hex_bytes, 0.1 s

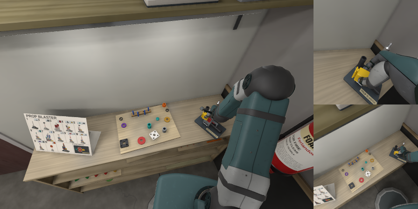R 337 758 517, -22 96 17, 63 0 77, 12, tips 15 28 124, 16 65 125, 7 45 62. Base. Head 11 51. Camera 927, 0 78 63, 100 0 0

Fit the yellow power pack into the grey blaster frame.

74B84977F7EC80C871FFF800800800800800800800800800800800800800800
